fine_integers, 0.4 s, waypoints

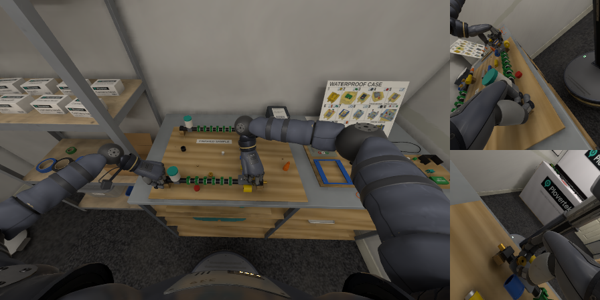R 438 -105 87, 1 0 -100, -94 -34 -1, 14, tips 15 32 124, 23 62 125, 7 60 124, -10 41 64, -21 39 58. L 420 287 41, 2 -2 -100, 0 100 -2, 0, tips 35 -65 102, 20 -42 64, 6 -40 64, -10 -37 59, -22 -37 55. Base. Head 2 50. Camera 124 2 631, 64 2 -76, 3 -100 0
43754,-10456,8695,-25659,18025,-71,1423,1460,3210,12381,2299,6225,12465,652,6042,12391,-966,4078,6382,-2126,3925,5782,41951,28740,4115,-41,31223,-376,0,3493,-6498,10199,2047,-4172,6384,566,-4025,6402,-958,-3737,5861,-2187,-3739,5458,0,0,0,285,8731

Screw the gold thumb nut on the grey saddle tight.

43878,-10523,8566,-18139,25641,-19,0,1667,4408,12057,2288,5649,12334,603,5784,12304,-963,4074,5954,-2029,4025,5504,41887,28796,3005,-59,31410,-36,0,3467,-6563,10218,2051,-4170,6375,554,-4185,6721,-961,-3742,5854,-2125,-3766,5467,0,-1,-2,304,8730
